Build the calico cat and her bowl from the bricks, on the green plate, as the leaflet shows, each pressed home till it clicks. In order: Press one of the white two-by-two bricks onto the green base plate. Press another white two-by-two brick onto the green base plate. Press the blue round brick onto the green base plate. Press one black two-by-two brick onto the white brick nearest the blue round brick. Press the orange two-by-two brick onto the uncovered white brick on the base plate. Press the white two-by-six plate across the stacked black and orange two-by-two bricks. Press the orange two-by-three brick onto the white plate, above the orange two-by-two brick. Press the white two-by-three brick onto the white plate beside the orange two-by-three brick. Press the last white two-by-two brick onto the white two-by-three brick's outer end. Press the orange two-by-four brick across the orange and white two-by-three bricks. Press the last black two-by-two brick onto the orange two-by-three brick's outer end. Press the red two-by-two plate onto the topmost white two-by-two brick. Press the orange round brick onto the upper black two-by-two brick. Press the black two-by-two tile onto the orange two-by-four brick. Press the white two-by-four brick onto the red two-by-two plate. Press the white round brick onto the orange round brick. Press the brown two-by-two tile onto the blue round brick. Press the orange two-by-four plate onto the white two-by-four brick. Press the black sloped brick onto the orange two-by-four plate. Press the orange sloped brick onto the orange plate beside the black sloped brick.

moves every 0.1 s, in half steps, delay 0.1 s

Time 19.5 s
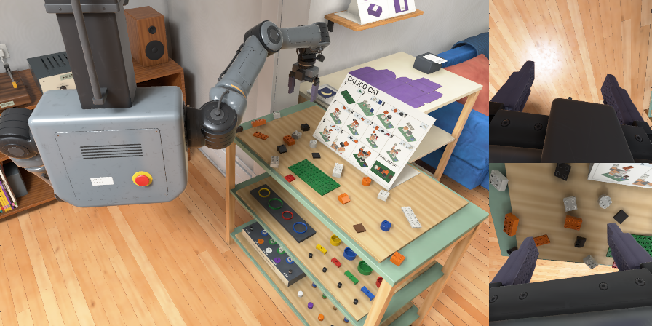C538 R566688602500600500579500438094e520606540 L369762576500600500599500513094e367714486

R500542500e498540500 L500542500e500540500
R500540500e498540500 L500540500e500540500
R500538500e500540500 L500538500e500540500
R502540500e500540500 L500540500e500540500
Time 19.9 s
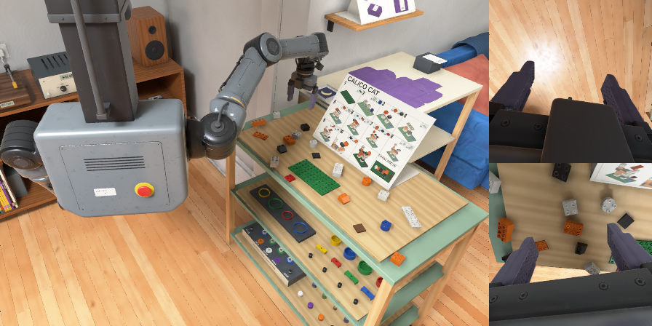C538 R565697602500600500579500438094e520615540 L369771576500600500599500513094e367723486

R502540500e500540500 L500540500e500540500
R500538500e500538500 L500538498e500540500
R500538500e498538500 L500538500e500540500
R500540500e498540500 L500540500e500540500
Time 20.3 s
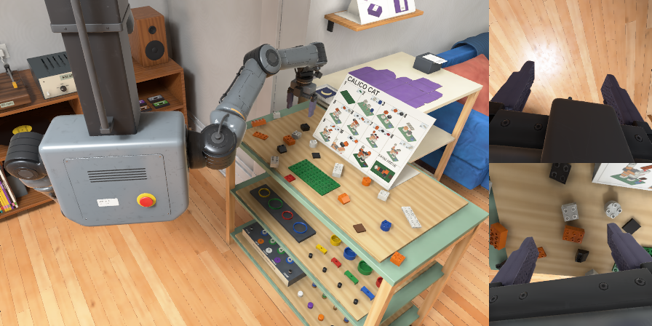C538 R566706602500600500579500438094e520624540 L369780576500600500599500513094e367732486

R500536500e500538500 L500534500e500540500
R500526500e500534498 L500526500e500538502
R500516500e500522498 L500518500e500526502
R500508500e500510500 Le500512500
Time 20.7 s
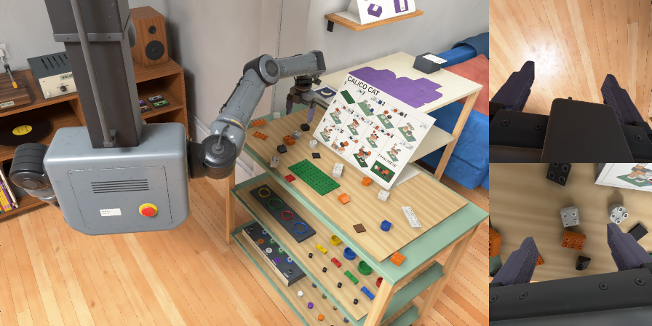C538 R566713602500600500579500438094e520632540 L369787576500600500599500513094e367740486

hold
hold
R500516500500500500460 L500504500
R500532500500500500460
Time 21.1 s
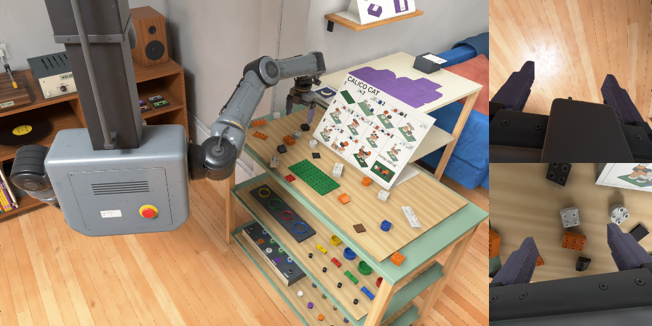C538 R566713602500600500579500438094e520634540 L369787576500600500599500513094e367742486

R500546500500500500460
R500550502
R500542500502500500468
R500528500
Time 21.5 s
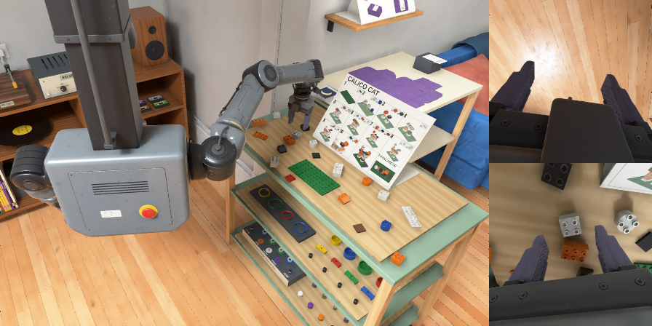C538 R566723602500600500579500438057e520638542 L369787576500600500599500513094e367742486

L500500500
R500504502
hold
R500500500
